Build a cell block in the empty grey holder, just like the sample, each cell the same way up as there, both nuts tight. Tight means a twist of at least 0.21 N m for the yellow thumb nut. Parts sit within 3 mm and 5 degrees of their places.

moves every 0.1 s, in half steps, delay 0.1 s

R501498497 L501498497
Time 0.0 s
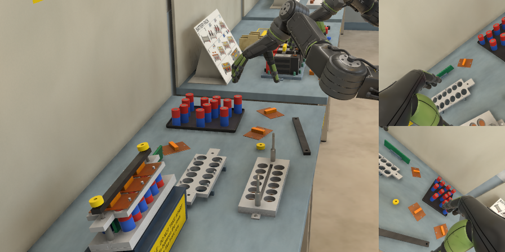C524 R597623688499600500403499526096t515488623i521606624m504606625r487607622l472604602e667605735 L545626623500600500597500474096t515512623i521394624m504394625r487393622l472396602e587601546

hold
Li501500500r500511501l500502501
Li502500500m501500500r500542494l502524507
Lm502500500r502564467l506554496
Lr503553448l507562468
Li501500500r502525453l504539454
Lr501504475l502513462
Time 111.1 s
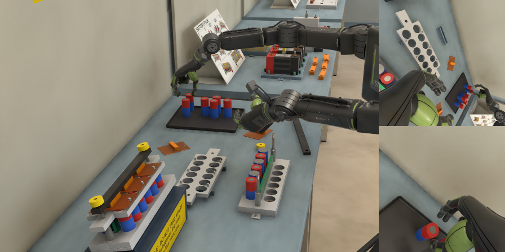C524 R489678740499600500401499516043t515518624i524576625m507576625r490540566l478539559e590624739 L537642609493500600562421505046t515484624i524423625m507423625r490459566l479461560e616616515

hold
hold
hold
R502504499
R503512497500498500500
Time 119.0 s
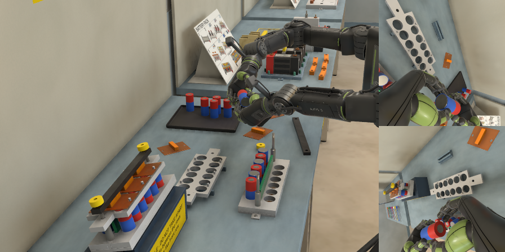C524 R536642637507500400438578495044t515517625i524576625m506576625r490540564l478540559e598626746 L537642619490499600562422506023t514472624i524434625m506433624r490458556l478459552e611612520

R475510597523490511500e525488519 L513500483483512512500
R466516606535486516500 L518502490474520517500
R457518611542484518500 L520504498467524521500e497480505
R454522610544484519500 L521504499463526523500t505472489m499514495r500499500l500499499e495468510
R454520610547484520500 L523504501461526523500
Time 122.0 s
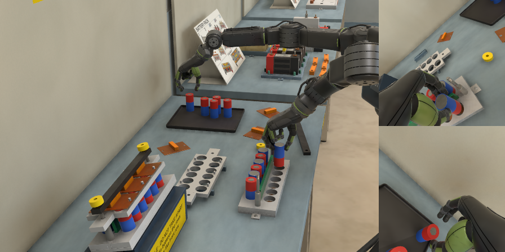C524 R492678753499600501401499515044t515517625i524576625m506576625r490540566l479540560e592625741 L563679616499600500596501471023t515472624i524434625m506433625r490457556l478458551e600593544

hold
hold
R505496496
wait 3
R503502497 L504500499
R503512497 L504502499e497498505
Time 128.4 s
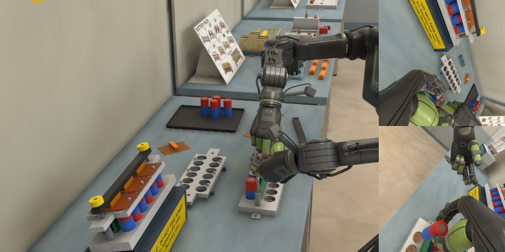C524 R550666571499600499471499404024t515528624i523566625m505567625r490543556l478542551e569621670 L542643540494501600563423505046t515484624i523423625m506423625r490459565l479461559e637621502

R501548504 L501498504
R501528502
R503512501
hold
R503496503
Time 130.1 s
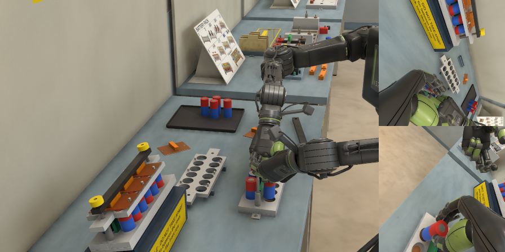C524 R550679571499600499472498404024t515528624i523566625m505567625r490543556l478542551e569629671 L542642539493500600562422504046t515484624i523423625m506423625r490459565l479461559e637621502

R503510503499500498500
R501510502
R501510502
R503512501
R503512503
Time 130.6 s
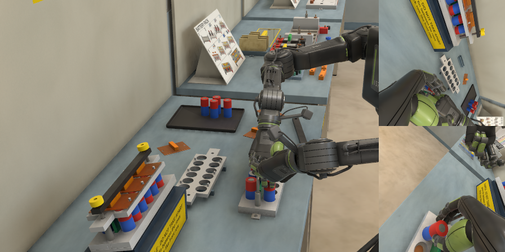C524 R550683571501600499472499404024t515528624i523566625m505567625r490543556l478542551e570631670 L541643540493500600562422504046t515484624i523423625m506423625r490459565l479461559e637621502

R503508503
hold
hold
R501500502t501519494i499490497m500490496
Rt500507499i500496499m500496499
Rt500499500i500501500m500501500
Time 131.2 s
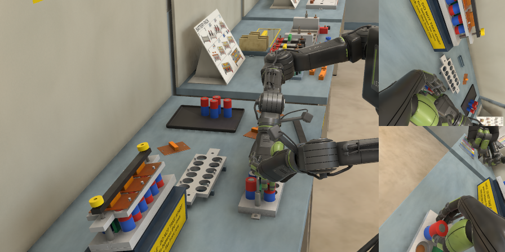C524 R550685571501600499472499404024t515528624i523566625m505567625r490543556l478542551e570632670 L541643540493500600562422504046t515484624i523423625m506423625r490459565l479461559e637621502

Rt500497500i499504500m500503500
Rt500496500i499506500m500505500
Rt500494500i500507500m501507500r500498504l500499504
Ri501504500m501504500r500499503l500499503
R503496503t500498500m501501500r500498507l501498506
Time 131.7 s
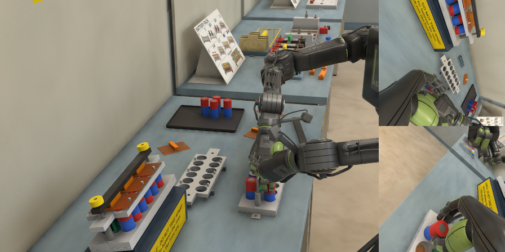C524 R549685571501600499472499404034t515523624i523571625m505572625r490543556l478541551e570633670 L541643540493500600562422504046t515484624i523423625m506423625r490459565l479461559e637621502

Rr500500504l501500503
Rr500500504l500500503
Rr500500502l500500502
Rr500500502
R501494502 L502496506
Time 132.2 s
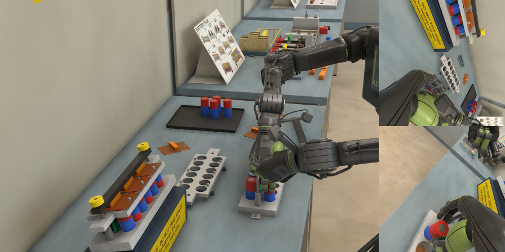C524 R550685571501600499472499404038t515520624i524573625m506573625r490541564l478540558e570632670 L541643540493500600562422504046t515484624i523423625m506423625r490459565l479461559e637621502

R501482502r500500502l501500501 L502496518
R502470506t500497500i500503500m500503500 L500496538e499514503
R501458523500502500500r500499501 L497498568
R496454546500504500500i500502500l500499501e491474537 L495498594
R492466578500506500500e491476568 L495496611
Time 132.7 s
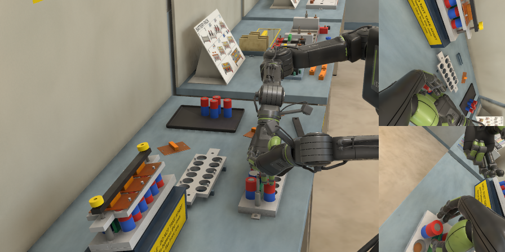C524 R549678574501600499471499404043t515518624i524576625m506576625r490541566l479540559e569630672 L541643550493500600562422504046t515484624i523423625m506423625r490459565l479461559e637622502

R490484609500508500500e495486601 L495496618
R486494625500508500500 L493498620
R488496628502508499500 L495498620
R487494626502508499500 L495494618e453484524
R487498626501508497500 L494496616e449478531
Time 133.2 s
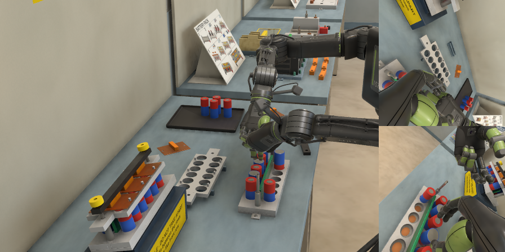C524 R546675600500600499464499407044t515518624i524576625m506576625r490540566l478539560e569626699 L539642578493500600562422504046t515484624i523423625m506423625r490459565l479461559e630621506

R488498628499508498500 L495498611e446480535
R488500628500508500500 L496500602e445480539
R487496626502508499500 L498496578
R487494626502508499500 L500496551
R487496626502508499500 L501498521
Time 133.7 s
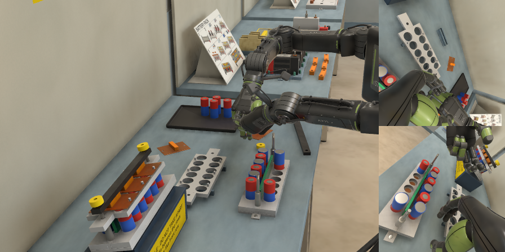C524 R542675638500600499456499410044t515518624i524576625m506576625r490540566l478539560e581626727 L537642607493500600562422504046t515484624i523423625m506423625r490459565l479461559e617616514

R486496625500508500500
R486496623500508500500e566492565
R486496625502508499500e562486555
R486496625502508499500 L504498499
R486496625502508499500
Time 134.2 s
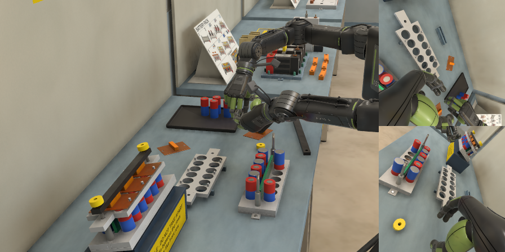C524 R537674672500600499450499414044t515518624i524576625m506576625r490540566l478539560e599624747 L536642609493500600562422504046t515484624i523423625m506423625r490459565l479461559e616615516

R486496625500508500500
R486496625500508500500
R488498624502510499500
R486496625503510501500
R486496623503508501500
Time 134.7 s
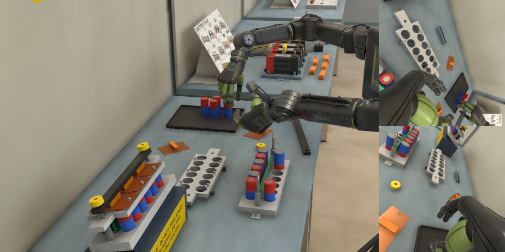C524 R534674703500600499443499418044t515518624i524576625m506576625r490540566l478539560e614623756 L537642609493500600562422504046t515484624i523423625m506423625r490459565l479461559e616615515

R486496618500508500500
R491506600500506500500
R493516576503506501500
R497520541
R501518515
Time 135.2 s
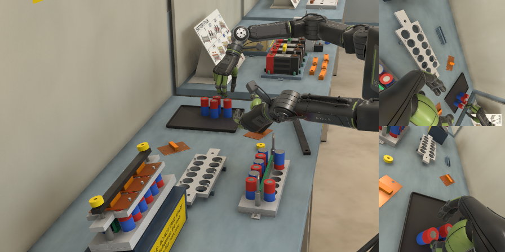C524 R530676732499600499438499422044t515518624i524576625m506576625r490540566l478539560e618623758 L537642609493500600562422504046t515484624i523423625m506423625r490459565l479461559e616615515

R503510501
hold
R502496499500500500500
hold
L502498499
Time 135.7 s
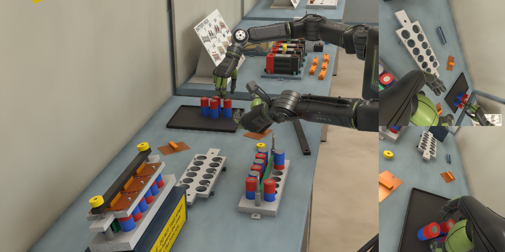C524 R530678734499600500438500422044t515518624i524576625m506576625r490540566l478539560e618624757 L537642609493500600562422504046t515484624i523423625m506423625r490459565l479461559e616615515

hold
hold
R503496495 L503498497
R504496492 L504498494
hold
L503498497
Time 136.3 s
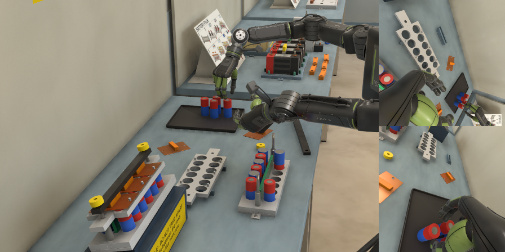C524 R530678734499600500438500422044t515518624i524576625m506576625r490540566l478539560e618624757 L537642608493500600562422504046t515484624i523423625m506423625r490459565l479461559e616615515

hold
hold
R501506497
R501514497
R502524499
R500532500t500507500i500494500m500494500e491502497
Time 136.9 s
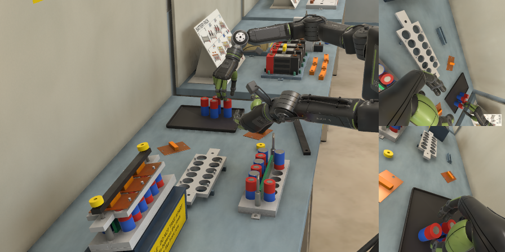C524 R530681734499600500438500422044t515518624i524576625m506576625r490540566l478539560e617624757 L537642608493500600562422504046t515484624i523423625m506423625r490459565l479461559e616615515

R499528498t500513500i500488500m500488500e492500496
R501516497i500488500
R502508499t501503500i500499500m500499500
R504502499t502512496i499496498m500497498r500500498l501501498 L503498497
Rt503524491i498490496m499491495r500500497
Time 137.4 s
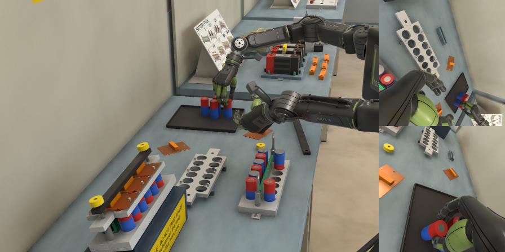C524 R529686734499600500438500422028t515526625i524568626m506568625r490540566l478539560e616624757 L537642608493500600562422504046t515484624i523423625m506423625r490459565l479461559e616615515

Rt503530488i498485495m499486494l501500497
Rt503528489r500500497l501500497
R501494497t503528489i498484495m500485494r500500497
R501482497l500500498
R501464497r500500497l500500498
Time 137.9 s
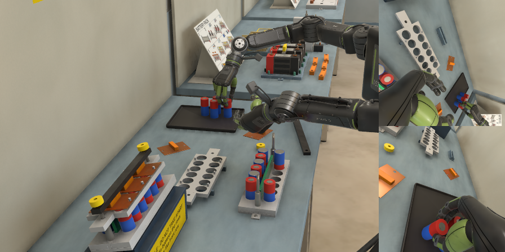C524 R530686734500600500438500422024t515529623i524567625m506567624r490540561l479539555e616624757 L537642608493500600562422504046t515484624i523423625m506423625r490459565l479461559e616615515

R502434499
R503412497m499486495r500501497l500501498
R503408489496504495500
R503418476492510490500
R500440456487518481500t502528489i497484495r500501498l500501498
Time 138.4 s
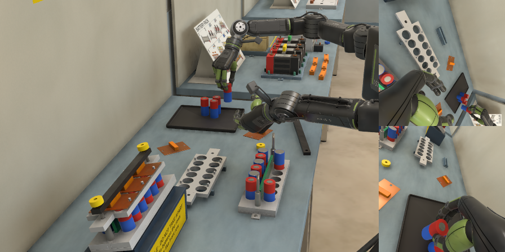C524 R530668732502600498436500423023t515529624i525567625m505567625r490541558l479540553e617622757 L537642608493500600562422504046t515484624i523423625m506423625r490459565l479461559e616615515

R501462439481524475500
R501474428477528470500
R504478423477530468500r499502499
R503480421477530468500e475496489
R504482423475530468500e478494490
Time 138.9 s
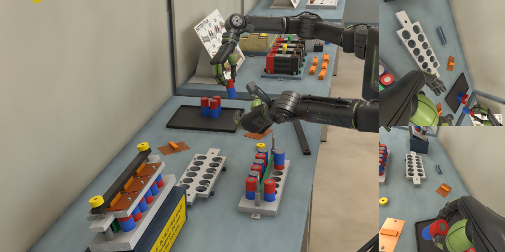C524 R530659714524594477420506440023t514529623i524567625m505567625r490543556l478541551e611621755 L536642608493500600562422504046t515484624i523423625m506423625r490459565l479461559e616615515

R504480423475532468500
R504482423477532468500
R505482425477532468500
R507484424474530466500
R507484424475530468500
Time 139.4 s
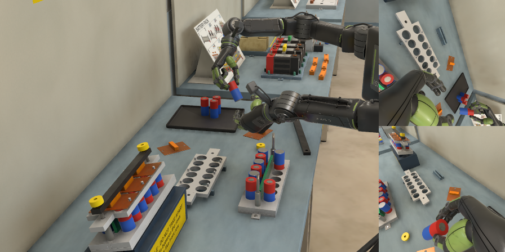C524 R532655693539576448410521463023t514529623i524567625m505567625r489543556l478541551e607621752 L537642608493500600562422504046t515484624i523423625m506423625r490459565l479461559e616615515

R507484424477532468500
R506484422477532468500
R508484422475530468500
R508484423475530468500
R508484423476532466500e490494495
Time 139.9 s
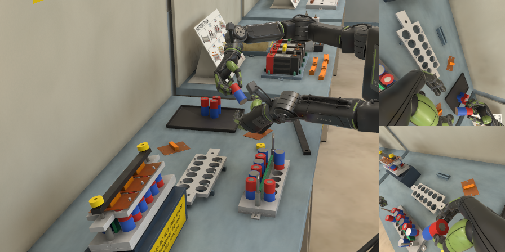C524 R533650671539548422411542481023t514529623i524567625m505567625r489543556l478541551e604622750 L537642608493500600562422504046t515484624i523423625m506423625r490459565l479461559e616615515

R510484423476532466500
R510484421475532468500
R510486421477532468500
R510486423477530468500
R510484423477530470500
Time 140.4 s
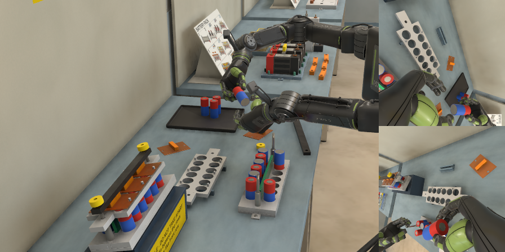C524 R534645649524518405424565493023t514529623i524567625m505567625r489543556l478541551e600622748 L537642608493500600562422504046t515484624i523423625m506423625r490459565l479461559e616615515

R510486429478528471500
R510488446482522478500
R506490466489514485500
R503492484
hold
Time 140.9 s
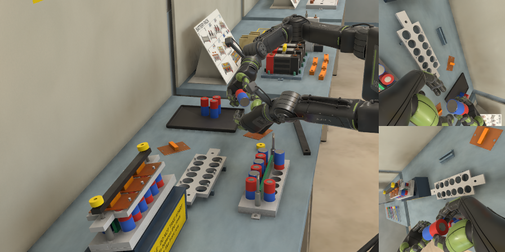C524 R535642635507500400438578496023t514529623i524567625m505567625r489543556l478541551e595620744 L537642608493500600562422504046t515484624i523423625m506423625r490459565l479461559e616615515

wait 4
R504498501
hold
hold
R502498499
hold
Rt502527490i498483495m501485494l500501500 L501498504
L503498509500498500500
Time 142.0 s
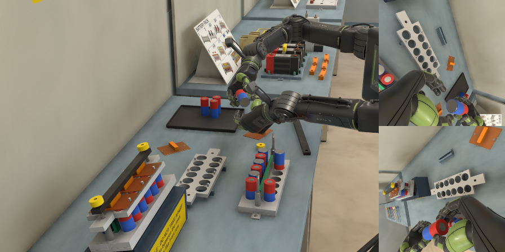C524 R535642635507500400438578496023t514529623i524567625m505567625r489543556l478541551e595620744 L537642608493500600562422504046t515484624i523423625m506423625r490459565l479461559e616615515

L502498520
L502500533500496500500
L501500540
Rt504528490i497486496m499486495 L501498540502498499500
L501498534t500488500i500511500m500511500
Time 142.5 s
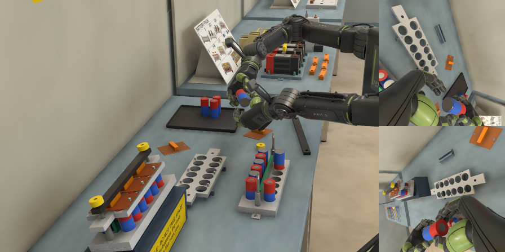C524 R535642635507500400438578496023t513528624i525566625m507567624r489543556l478542551e595620744 L536643615491500600562422505046t515484624i523423625m506423625r490459565l479461559e613612519

L501496523
Rt505527490 L501498510t500488500i500511500m500512500
Lt500499500i500501500m500501500
Lt501488497i500504499m500505498r500500499l500499499
Rt505526491m499487495 Lt502476492i499510497m500510495r500500497l500500497
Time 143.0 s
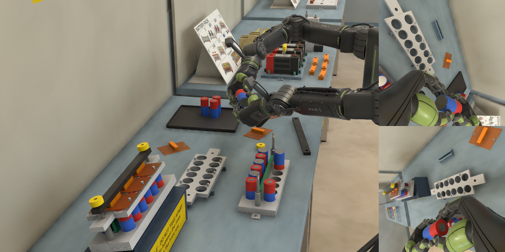C524 R535642635507500400438578496024t513528624i524566625m507567625r489543556l478542551e595620744 L536643620490499600562421505027t515475625i523433625m506433626r490459565l479461559e610610522

Lt503470489i498514496m499514494l501500497
Lr500500497l501499497
Rt502513496i499493498m500493498 Lt502470489i498515495m499516494r500500497l501499497
Rt499500500i501500500m501500500 Lm500516494
Rt500498500i500502500m501502500 Lr500500497l500500498
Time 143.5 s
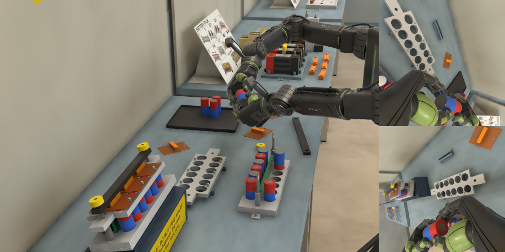C524 R535642635507500400438578496024t514528624i524567625m506567625r489543556l478542551e595620744 L536643620490499600562421505024t516472624i523434625m505433625r490459561l479460555e610610522

Rt500496500i500504500m500504500 Lr500499497l500500498
Rt500490500i499509500m500509500r500499502l500499501
Rt501490500i499509500m500510500r501496504l501498505
Rt501494500i500505500m500507500r500499505l501499503 Lt502471489r500499498l500499499
Rm500500501r501497505l501498505
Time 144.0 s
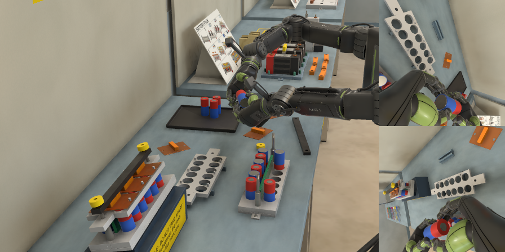C524 R535642635507500400438578495042t514519624i524576625m506576625r490542557l478541552e595620744 L536643620490499600562421505023t516472624i524434625m505433625r490458558l479460553e610610522

Ri500499500m500497500r500500506l500500503
Ri500499500m500497500 Lr499499499l500499499
Rl500500502
Rr500500502
R502498506r500500501 L503496497
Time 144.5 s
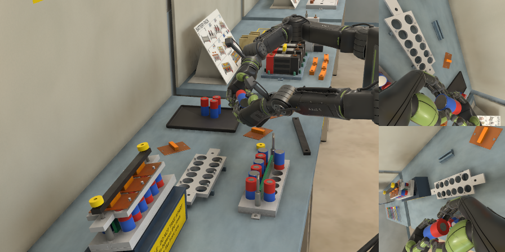C524 R535642635507500400438578495044t514517624i524576625m506576625r490540565l478540558e595620744 L536643620490499600562421505023t515472624i524434625m505433625r490457556l478458551e610610522

R502498518l501500501 L504496492
R499500540503500501500 L506498485499500503500
R496502564506496504500 L507500477497504505500
R492504578514490510500l500499501e531502523 L507500470493512511500
R487510582523482520500e525496517 L508504468485522520500
